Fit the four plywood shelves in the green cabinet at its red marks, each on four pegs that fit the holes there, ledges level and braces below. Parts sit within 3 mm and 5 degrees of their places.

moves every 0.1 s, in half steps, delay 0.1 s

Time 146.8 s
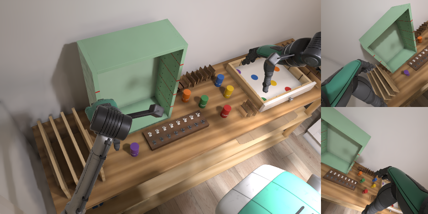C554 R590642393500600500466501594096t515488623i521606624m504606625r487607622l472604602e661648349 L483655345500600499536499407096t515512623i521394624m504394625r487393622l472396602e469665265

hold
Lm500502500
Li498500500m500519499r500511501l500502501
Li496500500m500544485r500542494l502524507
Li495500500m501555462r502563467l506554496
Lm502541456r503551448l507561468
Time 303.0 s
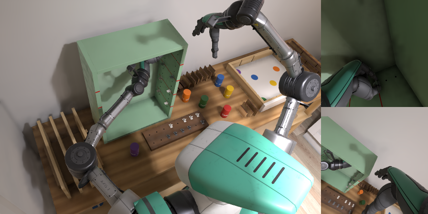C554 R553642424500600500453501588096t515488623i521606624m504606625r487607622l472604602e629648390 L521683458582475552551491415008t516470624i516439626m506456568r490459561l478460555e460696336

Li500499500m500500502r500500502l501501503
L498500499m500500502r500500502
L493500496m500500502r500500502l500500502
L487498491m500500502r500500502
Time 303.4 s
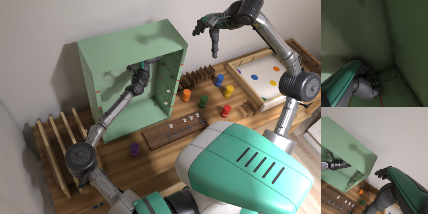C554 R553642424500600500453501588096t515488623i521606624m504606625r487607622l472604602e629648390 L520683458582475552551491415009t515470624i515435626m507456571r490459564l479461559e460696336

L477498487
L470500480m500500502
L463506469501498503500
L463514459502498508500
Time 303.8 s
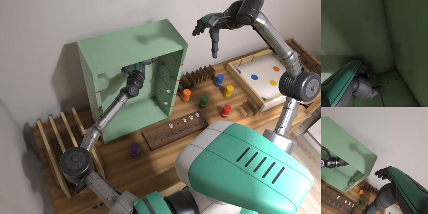C554 R553642424500600500453501588096t515488623i521606624m504606625r487607622l472604602e629648390 L515683455582476552551491415009t515470624i515435626m507456574r490459566l479461560e457697333

L484526456504502519500
L509540458505506529500
L524542463506508535500
L528538466505510537500
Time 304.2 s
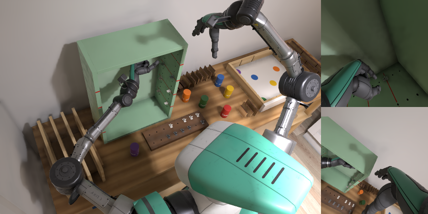C554 R552642424500600500453501588096t515488623i521606624m504606625r487607622l472604602e629648390 L513690445586488550551501414009t515470624i515435626m507456574r490459566l479461560e451698324

L528536466503512535500
L525534466503512535500
L522534467503512535500
L524534468503514535500
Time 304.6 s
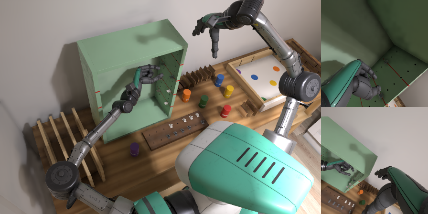C554 R552642424500600500453501588096t515488623i521606624m504606625r487607622l472604602e629648390 L519699438590511543541516410009t515470624i515435626m507456574r490459566l479461560e449697320

L523534469503514535500
L523536469503514535500
L523536472503516535500
L525536473504518534500
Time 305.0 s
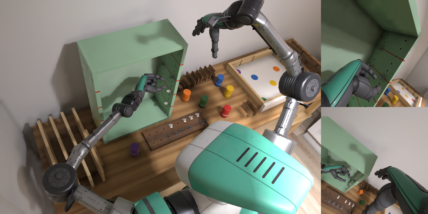C554 R552642424500600500453501588096t515488623i521606624m504606625r487607622l472604602e629648390 L523708431588534534525527407009t515470624i515435626m507456574r490459566l479461560e448695318

L523536477502518533500
L523536477502516533500
L523536477505518532500
L523536479505520532500e503500509
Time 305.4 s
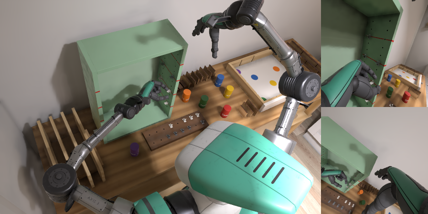C554 R552642424500600500453501588096t515488623i521606624m504606625r487607622l472604602e629648390 L528717425580554524506533406009t515470624i515435626m507456574r490459566l479461560e448696318

L520538480503520531500e506496513
L519536482503520531500e505498511
L519536482503520531500
L517536482503522531500
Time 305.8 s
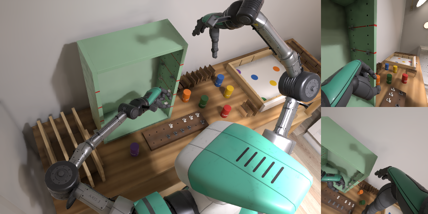C554 R552642424500600500453500588096t515488623i521606624m504606625r487607622l472604602e629648390 L532726421569571514483535408009t515470624i515435626m507456574r490459566l479461560e449696320

L517540482505522529500
L513538484505522529500
L513538484505524529500
L510538485505524529500
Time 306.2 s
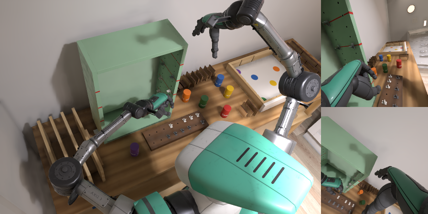C554 R552642424500600500453501588096t515488623i521606624m504606625r487607622l472604602e629648390 L535735417552585506460531414009t515470624i515435626m507456574r490459566l479461560e451697323

L510538485504524527500
L510538485504524527500
L510540485504524527500e513492520
L507540486506526528500
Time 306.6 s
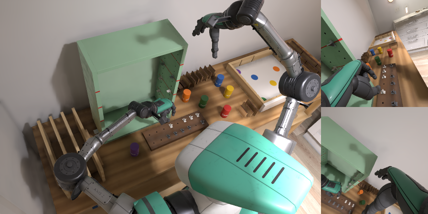C554 R552642424500600500453501588096t515488623i521606624m504606625r487607622l472604602e629648390 L536744413535594501440523424009t515470624i515435626m507456574r490459566l479461560e453698327

L507540486506526528500
L506540487504524527500
L506540487505524525500
L506540487506524523500
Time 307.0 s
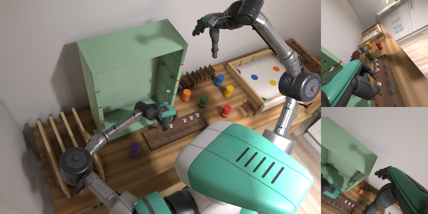C554 R552642424500600500453501588096t515488623i521606624m504606625r487607622l472604602e629648390 L537753410515599500423512438009t515470624i515435626m507456574r490459566l479461560e456697332

L505542489503518517500
L504544491502512511500e509506511
L502538494e506506506
L502526497500500500500
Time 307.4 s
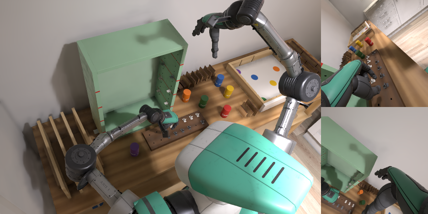C554 R552642424500600500453501588096t515488623i521606624m504606625r487607622l472604602e629648390 L537762408504600501415504448009t515470624i515435626m507456574r490459566l479461560e459698335

L501514498
hold
hold
hold
L502512494
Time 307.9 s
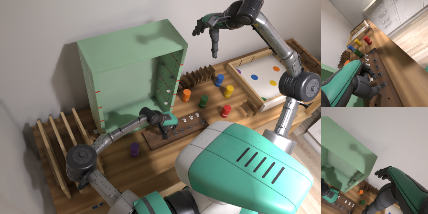C554 R552642424500600500453501588096t515488623i521606624m504606625r487607622l472604602e629648390 L537765408504600501415504448009t515470624i515435626m507456574r490459566l479461560e459699336

L501526491
L501528491
L503522492
L502514497
